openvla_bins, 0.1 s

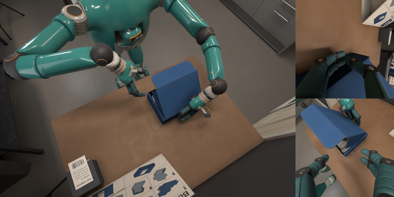R -21 -66 672, 54 32 78, -20 95 -26, 80, tips 0 -49 146, 12 48 146, -12 48 146. L 172 97 779, -57 64 52, -70 -6 -71, 0, tips 0 5 142, 12 -7 147, -12 -6 147. Base. Camera 808, 1 -40 -92

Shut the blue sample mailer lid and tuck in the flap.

129 129 127 115 122 123 162 128 128 128 128 128 128 128 128 128 128 128 128 128 128 128 0 128 118 123 128 137 124 128 136 124 128 128 128
